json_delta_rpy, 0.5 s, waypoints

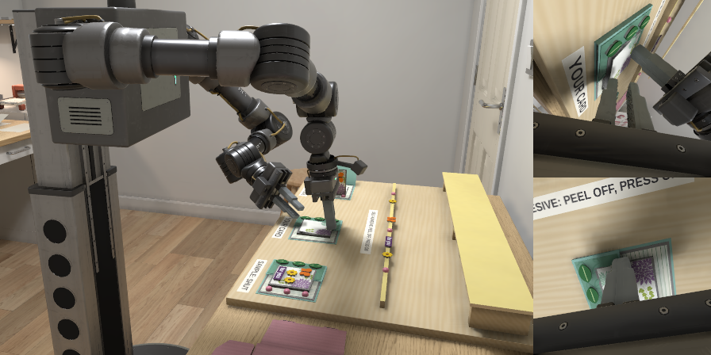R 529 -6 36, 17 0 -98, -4 -100 0, 0. L 444 12 55, 75 -52 -41, 47 -2 88, 14. Base. Camera 603 -1050 474, -20 93 -30, 98 21 0

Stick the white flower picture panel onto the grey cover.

{"right": {"position": {"x": -15.7, "y": 0.5, "z": 13.8}, "rotation": {"roll": -0.2, "pitch": 0.0, "yaw": 0.0}}, "left": {"position": {"x": 2.4, "y": 51.6, "z": 25.0}, "rotation": {"roll": 3.7, "pitch": -2.9, "yaw": -6.2}, "grip": 0.21}}
